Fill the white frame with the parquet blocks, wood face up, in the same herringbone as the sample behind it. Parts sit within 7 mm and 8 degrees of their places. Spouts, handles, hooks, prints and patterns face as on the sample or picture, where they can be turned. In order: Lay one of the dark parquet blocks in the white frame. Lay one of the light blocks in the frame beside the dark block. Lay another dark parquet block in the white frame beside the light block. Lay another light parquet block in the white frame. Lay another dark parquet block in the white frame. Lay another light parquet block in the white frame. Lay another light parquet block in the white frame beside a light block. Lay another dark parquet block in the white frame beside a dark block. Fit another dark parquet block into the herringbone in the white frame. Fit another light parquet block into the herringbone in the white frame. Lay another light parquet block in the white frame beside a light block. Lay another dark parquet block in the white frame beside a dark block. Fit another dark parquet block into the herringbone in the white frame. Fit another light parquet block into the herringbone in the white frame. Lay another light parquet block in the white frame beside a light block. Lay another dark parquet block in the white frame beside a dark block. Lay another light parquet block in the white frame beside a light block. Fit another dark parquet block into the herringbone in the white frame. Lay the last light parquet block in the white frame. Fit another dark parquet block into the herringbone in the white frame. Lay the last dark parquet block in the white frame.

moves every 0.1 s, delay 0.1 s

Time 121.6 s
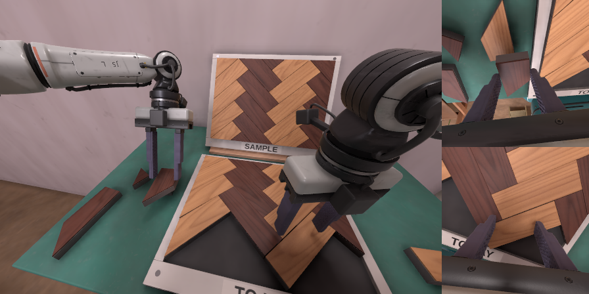C537 R546579282500600500599500513069e616520266 L471576311496587450600500494053e416511295

R550501491500470499500 L557499476500489499500
R550502491500470499500 L557500477500488500500
R551502491499470500500 L557499477500488500500
R551503491499469500500 L557500476500488499500e528493502
R551504491500469499500 L557501476500489499500e530492500
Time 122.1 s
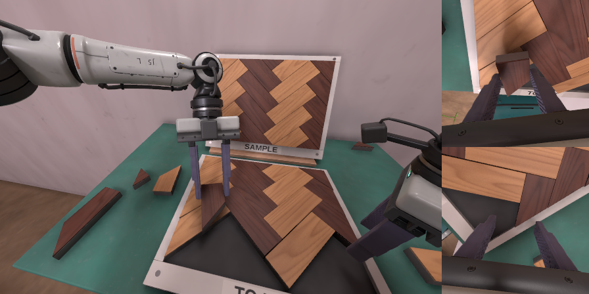C537 R575580277499600500576501565069e635531241 L503575298507587451599501515053e430507298

R550505491500470499500 L557501477500489499500
R550505491500470499500 L557502477500488499500
R548505491500471499500 L557503477500488499500
R542504492500474499500 L557503477500488499500
R531503495500481499500 L557503478501489499500
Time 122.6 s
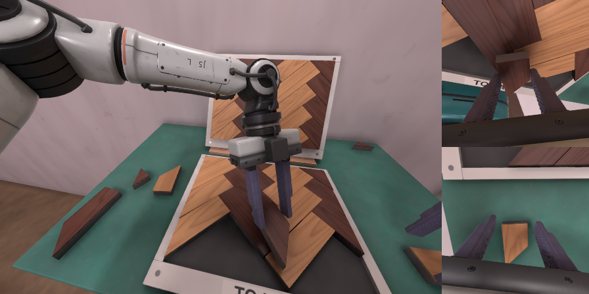C537 R602583272499600500529500596069e641538214 L534577284517587453593501536053e449504297

R519502497500488499500 L556503478501489499500
R508501498 L553503479500489499500
R502500500 L548503482500490499500
L535502487500493499500
R500500500500500500500 L522501492500496499500
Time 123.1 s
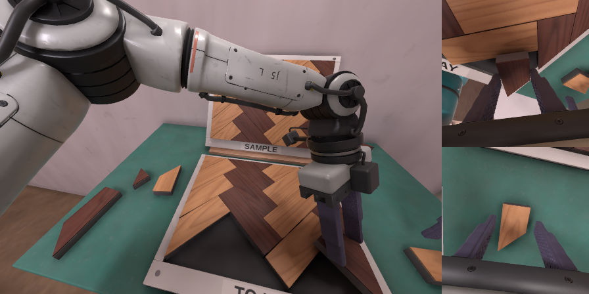C537 R609583271500600500514500599069e641539207 L563579272526587458584501554053e471504292

L510500497
L502499500500499499500
L500499501
hold
L500501500
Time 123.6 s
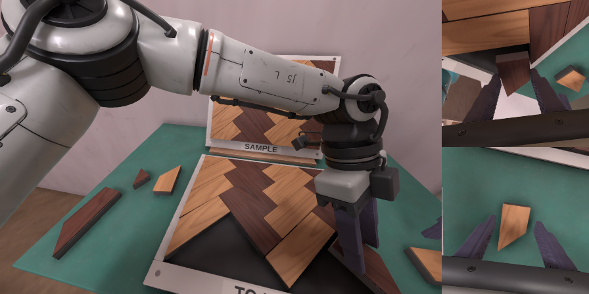C537 R609583270500600500514500599069e641539207 L567579271528586458583500556053e475504290

L500504500
L501507499
R500502500 L501509499
R500505500 L500510501
R500508500 L500506504
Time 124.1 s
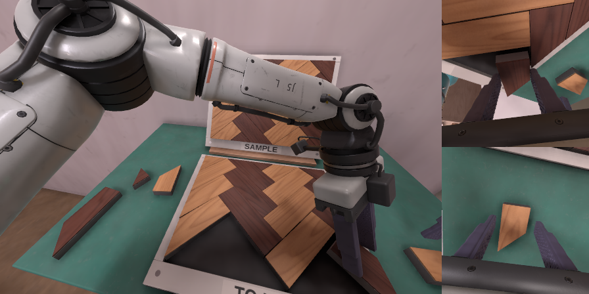C537 R609584271500600500514500599069e641540207 L567582271528586458583500556053e475506291

R500509500 L500503506
R500509500 L499502504
R500509500 L499503501
R500508500 L500504500
R500506500 L501504500
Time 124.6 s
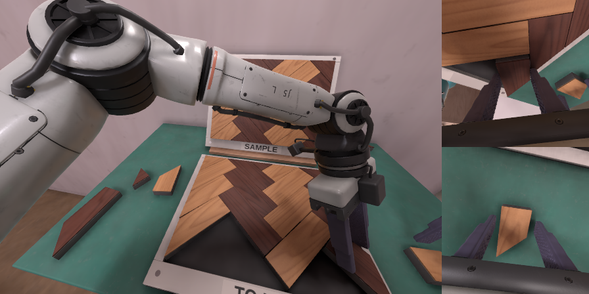C537 R609589270500600500514500599069e641540205 L567584272528586458583500556053e475507292

R500503500 L501503500
R500501500500500500460 L501502500501500500510
R500501500500500500460 L500500500501500500508
R500500500500500500460
R500500500500500500460 L500500500
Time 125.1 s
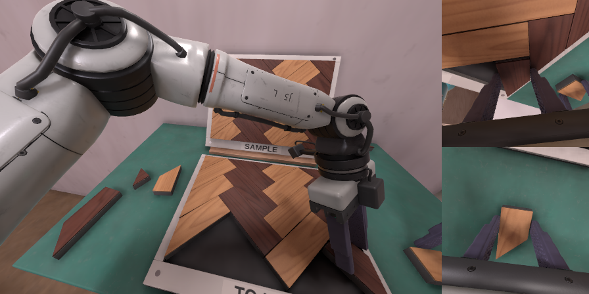C537 R609590270500600500514500599053e640540205 L567585272528587459583500556053e476508292

R500500500500500500490
R500500500500500500490
R500500500500500500490
hold
R500499500 L500499500
R500495500 L500495500
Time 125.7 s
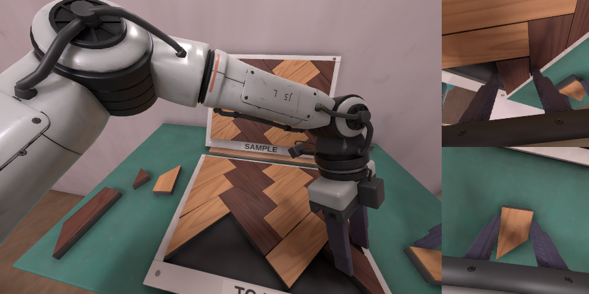C537 R609590270500600500514500599053e640540205 L567585272528587459583500556061e476508292

R500490500 L499490500500501500500
R500484500 L492489501500506501500e499495498
R499479500500501500500 L483490502501513501508
R496481500500505500500 L468493504503525501500
R491485500500510500500 L453496507504535502500
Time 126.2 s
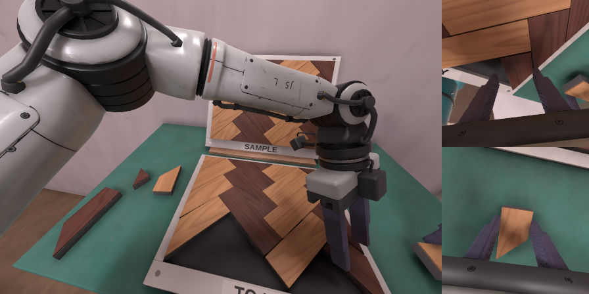C537 R609584270500600500515500599053e641540206 L563581273523587457588500548061e475506291

R484490499500519500500 L444497509505541501500
R477495498500528500500 L440497509506545500500
R472496497500534500500 L439498509506547500500
R471496497500537500500 L439498511506547499500
R471497497500537501500e499492518 L439498512506547498500e470489502
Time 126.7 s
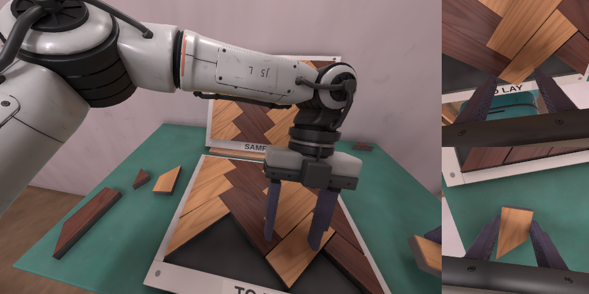C537 R599579270501600500554499584053e641538213 L533579277489592462596499471069e467506294

R470497497500537501500 L440498512505547497500e464489502
R470497497500538500500 L441499512504546496500
R470499498500538500500 L441500512503546496500
R470500498500538501500 L442500512502547495500
R470501497500538501500 L443500512501547495500
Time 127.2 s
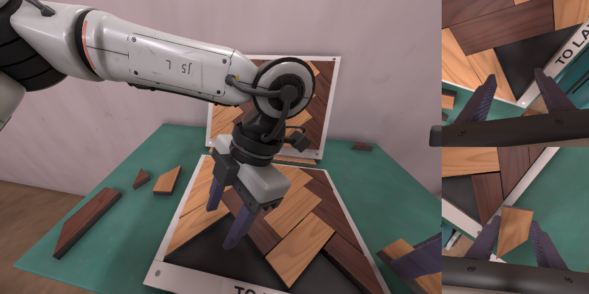C537 R582577268501600500596499527053e639533226 L500579284474596489537500407069e444502296

R470502497500537500500 L444501511500546495500e432514491
R470502498500537500500e490485526 L444502511499546495500e427520483
R471502497500537500500e489483524 L445503510498545495500e425528475
R472503497500536500500 L447504509497544496500e427535467
R474504497500533501500 L449504508496542497500e436536459
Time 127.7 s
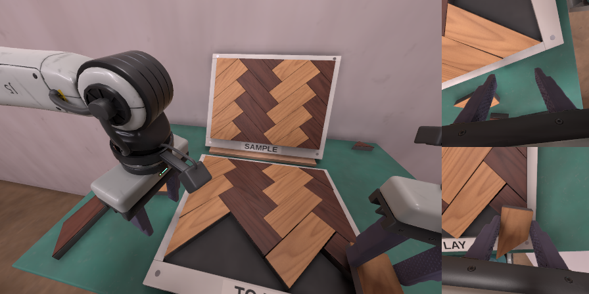C537 R566578266501600500591500458053e634526240 L469579290486599509451501413069e404512289

R477503498500529501500 L452504508496540498500e446533454
R483502498500523500500 L454504507496539498500
R488502499500516500500 L453505507495538499500
R492501499500510501500 L453505507495539500500
L452504507495539501500
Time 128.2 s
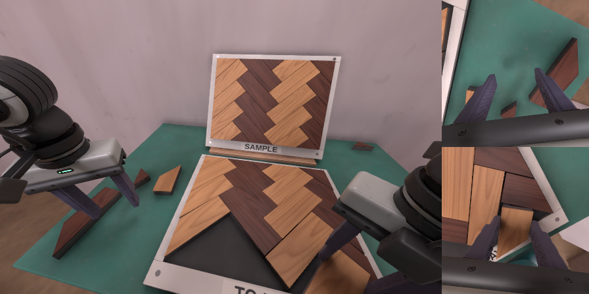C537 R555580265501600500560500420053e628520251 L442581295499600508404501472069e375531263

R500500500500501500500 L455504507496537501500
L467503505497528501500
L479502503498517501500
L491501502499508501500
hold
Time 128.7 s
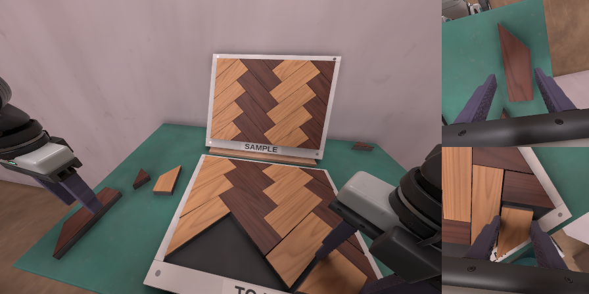C537 R554580265500600500556500417053e627519251 L421583298501600501404501530069e369538248

hold
hold
R500501500
R499503501
R499506502
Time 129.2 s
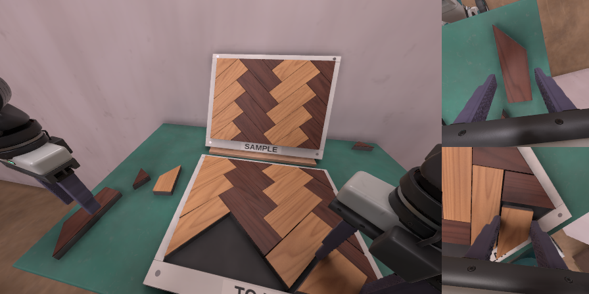C537 R554580265500600500556500417053e627519251 L421583298500600500405500531069e369538248

R499509502 L500502500
R500510501 L500505500
R501506504 L500508500
R502502508 L501509500
R501502506 L501509500
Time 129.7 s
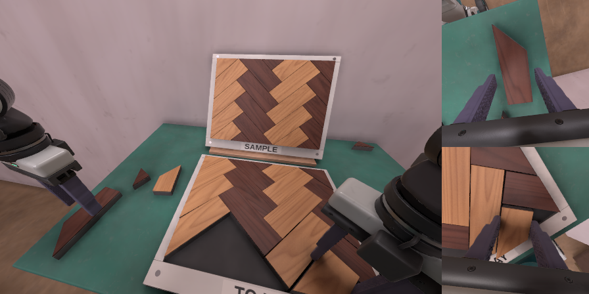C537 R554584267500600500557500418053e627521252 L421585298500600500405500531069e368538248

R500504502 L500509500
R500505500 L500508500
R500505500 L500506500
R500503500 L500503500
R500502500500500500510 L500501500500499500460
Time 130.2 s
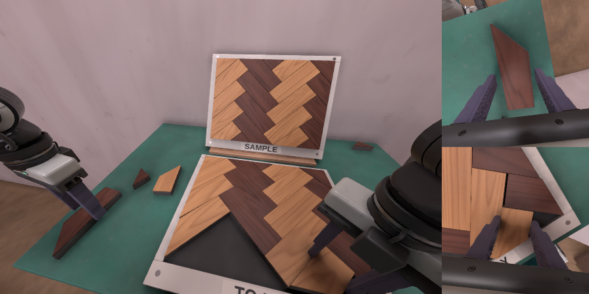C537 R554586268500600500556500417053e627523253 L421590298500600500405500531069e368539247

R500501500500500500508 L500501500500499500460
L500501500500500500460
L500500500500500500460
L500500500500500500490
L500500500500500500490
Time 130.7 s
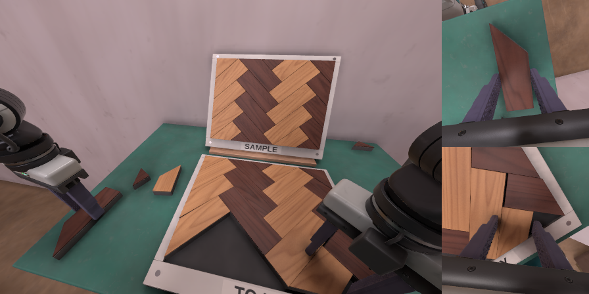C537 R554587268500600500556500417061e627523253 L421590298500600500405500531053e368539247

L500499500500500500490
R500495500 L500495500
R501490500500499500500 L500489501
R506489504499494501500 L500484500
R513489510498488502460 L501480500
R525492521497478503460 L506481498500499500500
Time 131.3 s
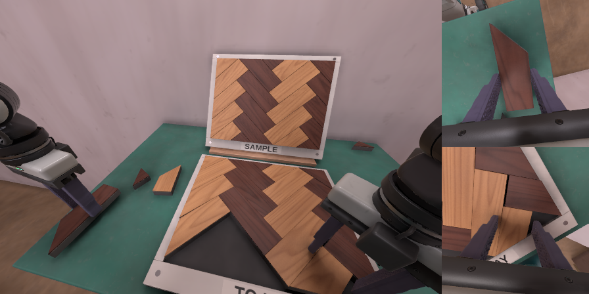C537 R555583269500600500560500420061e628522251 L421586298500600500405500531053e369539248

R536495529496467503460 L514485497500496500500
R543497534495462503500 L526490494500493500500
R545497537495460502460e503508497 L537494491499490500500e510486526
R546496539494458501471e497503507 L544496490499488500500e513481531
R547496541494456500500e492499516 L548496489500486500500
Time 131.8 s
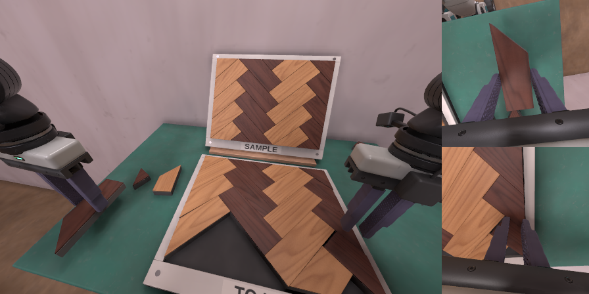C537 R574580285496599489595500468021e633530245 L432579295500600500402500520053e372534257

R547498542494456499500e488492520 L550497488500486499500
R546499543494456498500e484481521 L551497488500486499500
R545498545494456497500e479472522 L551498488500486499500
R546498546495456496500e476471522 L550499488499486498500
R546499548497456494500e475475521 L550500488499486498500
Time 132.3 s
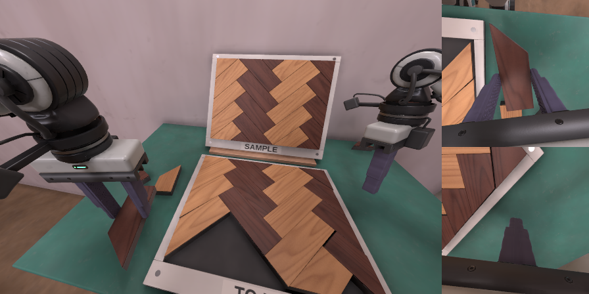C537 R600579308511597478587502549000e625523256 L459577289499600501400499494053e387521278

R545499550498456493500e477486520 L551500488500485499500
R544499551498456493500e481497519 L551501488500485499500
R543501552499456492500 L552502488500486498500
R540502554500455492500 L552503488500486498500
R538503554501455492500 L551504488500486499500
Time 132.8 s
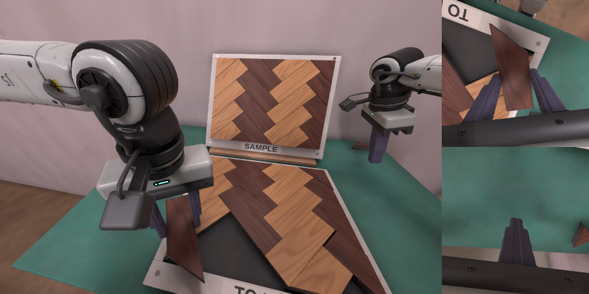C537 R624579335535593491523501597000e614517266 L487577282499600500406499467053e414509293

R537504555503456492500 L548504489500487499500
R536504556504456492500 L544504491500488499500e545489503
R532503554504458493500 L533503494500491499500
R528502550505461494500 L521501496500494498500
R520502538505471495500 L510500498
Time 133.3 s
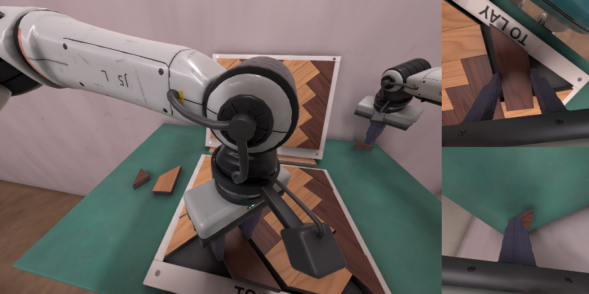C537 R644581363539588526444501583000e612524271 L511580276498600500416499446053e440504297

R511500525504482497500 L504500500
R504499514502491498500
R502499505501497499500
R500500502
hold
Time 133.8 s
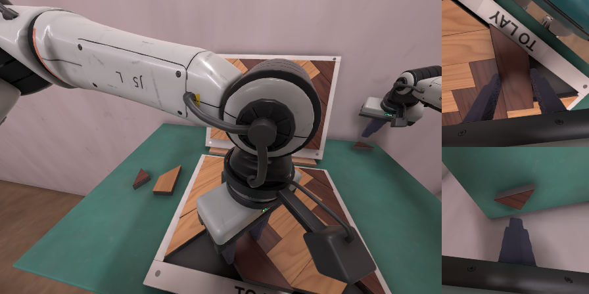C537 R651582375532585541421500561000e609529275 L514580275500600500417500444053e442504297

hold
L500503501
L500506502500499500500
L500509501
L500510500
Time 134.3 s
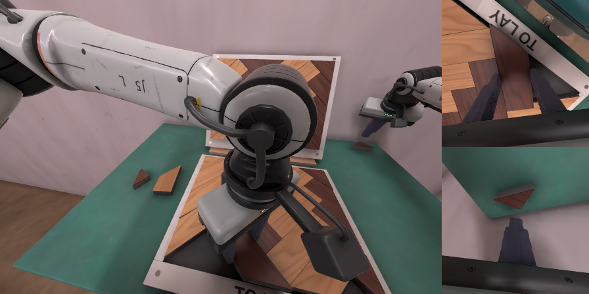C537 R651582375533585542421500561000e609530275 L514582276500600500418500443053e442504298

R499503498 L501506503
R497507495 L502502506
R497510494 L502502504
R498511496 L501503501
R499510498 L500504500
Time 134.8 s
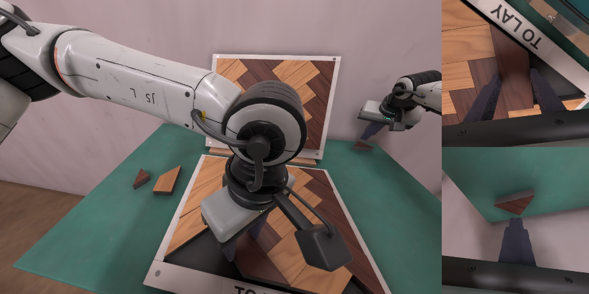C537 R650585374533585542421500561000e613530272 L514585277500600500418500443053e443506299

R499508500 L500505500
R500505500 L500504500
R500503500 L500502500500500500510
L500501499500500500508
hold
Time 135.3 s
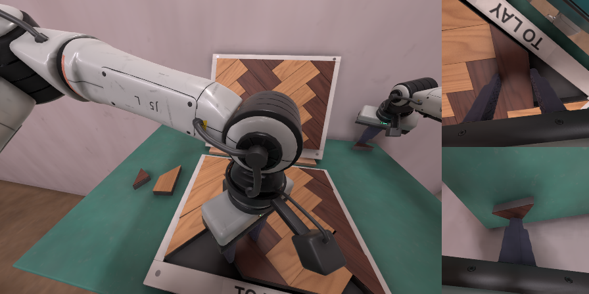C537 R650588373533585542421500561000e614531271 L514587278500600500418500443053e443507299

hold
L500499501
R500502496 L500495501
R499502491 L500491501
R497502481 L496489503500502500500
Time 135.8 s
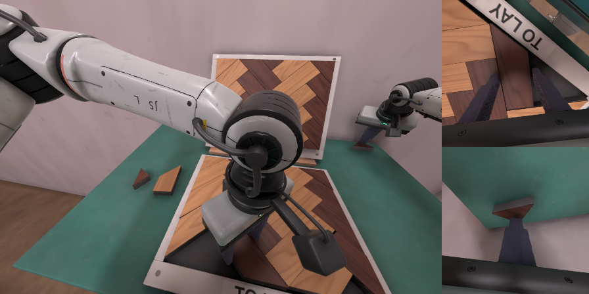C537 R650588373533585542421500561000e615531270 L514586277500600500418500443061e443507299

R495502472 L490488508500504500508
R494502467 L481490516500506500500
R493503465 L473493524500510501500e467504498
R494503464 L467496530500512501500
R493504463 L465496532500513500500
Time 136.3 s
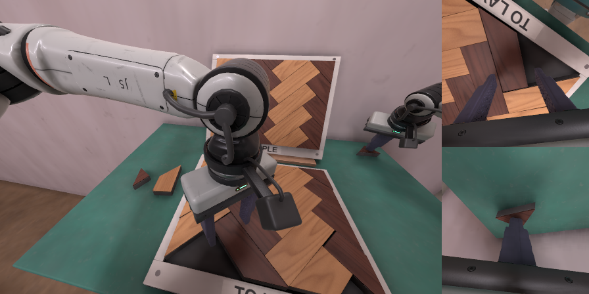C537 R647587359533584543421500561000e627527255 L506580284500600500412500452069e432507298

R494501468 L463497532500513500500
R494499471 L462498532501513501500
R496499478 L463500532501513501500
R498500486 L464501533501513501500e471511490
R499496494 L464504533500513501500e474512490
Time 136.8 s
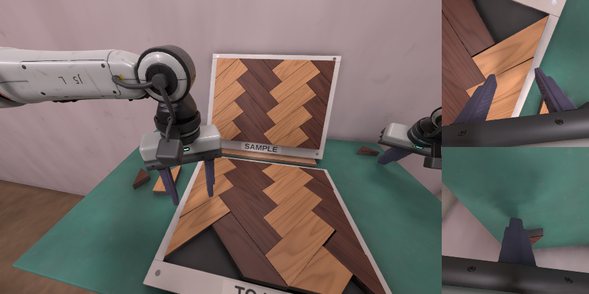C537 R644588342533585542421500561000e635529240 L486579302501600500403501475069e411515295

R499491498500500500540 L464506532500513501500e476513490
R500486500499505501540 L465507531501513500500e479513490
R501483500498511502540 L468507528501512500500e483510491
R501488501497521503540 L477506521501509501500
R502497501496531504539 L486503513500505501500
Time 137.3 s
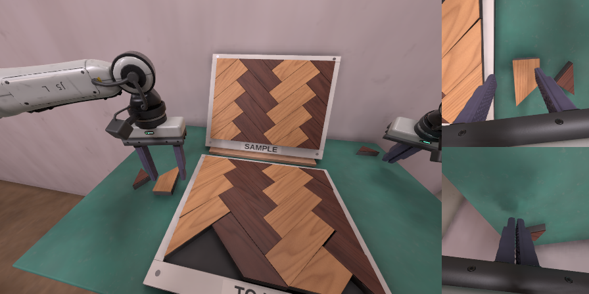C537 R644583340535586538426500567014e635526240 L466582320501600500400501500069e398522289

R502501501496538506500 L494501507500502501500
R501501501497541507500
R501501501498539507500
R500501500499535507500 L500500499
R500501500500527505500
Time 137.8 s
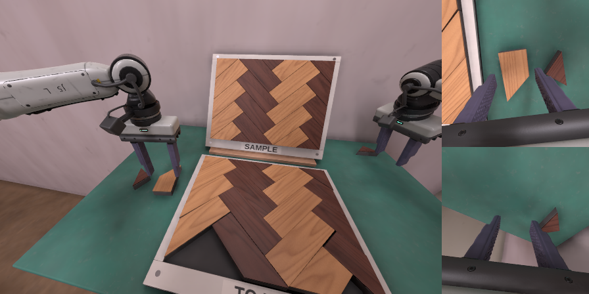C537 R644582340539592505487500599053e621523262 L463583323500600500400500504069e397524288

R501500500500517502500
R501500500500508501500
hold
hold
hold
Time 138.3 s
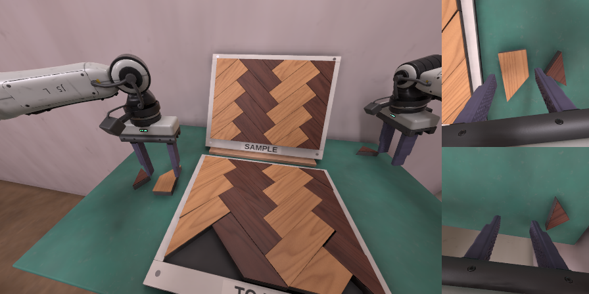C537 R644582340533594494517501599053e613525270 L462583323500600500400500504069e396524288

hold
L500504500
L500508500
L500510500
L500511500
L500511500
